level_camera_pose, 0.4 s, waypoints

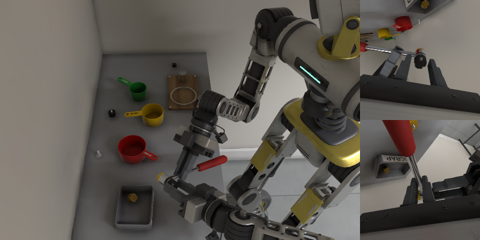R 4 843 580, -41 64 -66, 69 -26 -68, 11. L -12 814 522, -69 26 68, -71 -45 -55, 37. Base. Camera 991, 0 73 68, 100 0 0
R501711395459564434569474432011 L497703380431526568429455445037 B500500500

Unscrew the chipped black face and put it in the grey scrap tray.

R501710395459563434569474432000 L497703380431526568429455445000
